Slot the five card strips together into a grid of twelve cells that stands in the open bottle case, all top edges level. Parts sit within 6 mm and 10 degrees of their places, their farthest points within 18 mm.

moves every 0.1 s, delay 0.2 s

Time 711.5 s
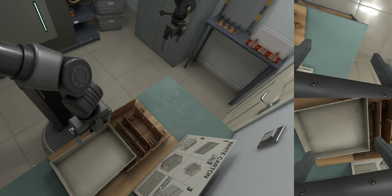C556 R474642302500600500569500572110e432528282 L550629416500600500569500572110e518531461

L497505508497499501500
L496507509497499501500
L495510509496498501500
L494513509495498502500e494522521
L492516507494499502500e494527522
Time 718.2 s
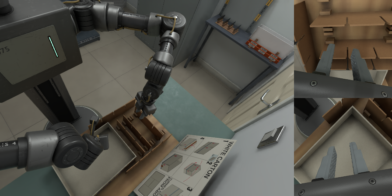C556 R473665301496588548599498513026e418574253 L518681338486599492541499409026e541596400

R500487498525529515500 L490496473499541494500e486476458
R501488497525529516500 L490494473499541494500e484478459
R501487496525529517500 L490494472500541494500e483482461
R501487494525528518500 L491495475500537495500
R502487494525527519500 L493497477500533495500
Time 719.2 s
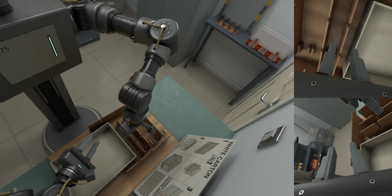C556 R473653297534532588559566454026e383616230 L509680315500600501430500429026e528585367

R502488491529523521500
R502488490529522521500
R502490491528520519500
R502492493522515515500
R501495495515510510500
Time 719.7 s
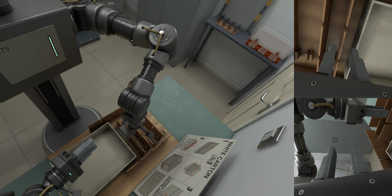C556 R475647292561507579516596478026e366634231 L509684315500600501427501431026e528588365

R501497497507505505500
hold
hold
hold
L500503500
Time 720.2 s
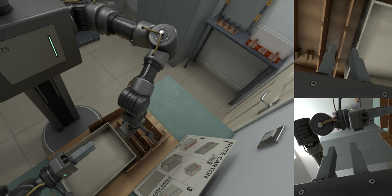C556 R475645290573500569500600500026e360639233 L509684315500600501427501431026e528588365

L500508501
L500517501
L500524501
L500528501
L500527502
L500521501499500500500
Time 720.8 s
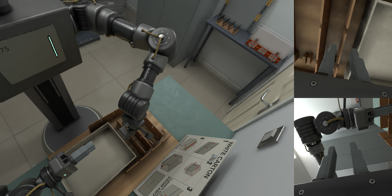C556 R475645290573500569500600500026e360640233 L509690315500600501427501431026e528592365

L500514501
L499507500
hold
hold
L500499500500500500474
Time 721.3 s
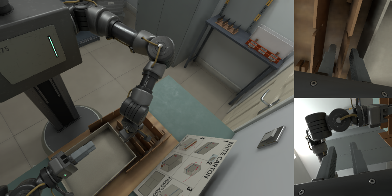C556 R475645290573500569500600500026e360639233 L509699315500600500427500431026e528598364

hold
hold
hold
hold
hold
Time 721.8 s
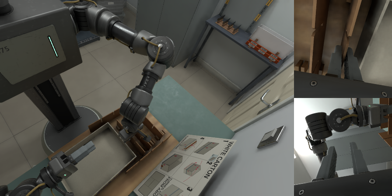C556 R475645290573500569500600500026e360640233 L509699315500600500427500431003e528598364

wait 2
R500498502 L500492500500500500506
R500498504 L500481500
L499464499499500501500e502473508
R499499502 L497453499497500504500e504467515
L492451495490500510500
